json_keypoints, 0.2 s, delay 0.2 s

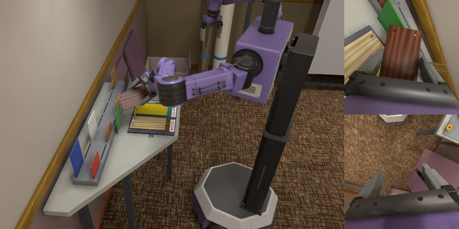R 383 -291 258, 0 1 -100, 62 79 1, 94. L 528 261 145, 61 25 -75, 77 -40 49, 88. Base. Camera -114 1199 935, 34 -70 -63, -89 -45 2
{"right": {"points": [382.9, -292.0, 377.7, 347.9, -336.2, 257.4, 418.3, -246.5, 258.0]}, "left": {"points": [454.8, 230.3, 235.6, 569.5, 239.0, 171.6, 486.1, 282.4, 118.9]}, "base": [0.0, 0.0, 0.000]}

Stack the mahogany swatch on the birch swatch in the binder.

{"right": {"points": [382.4, -292.1, 376.9, 347.5, -336.4, 256.6, 417.8, -246.7, 257.1]}, "left": {"points": [388.8, 256.6, 180.5, 474.2, 238.2, 84.2, 434.6, 330.0, 83.5]}, "base": [0.2, 0.0, 0.000]}
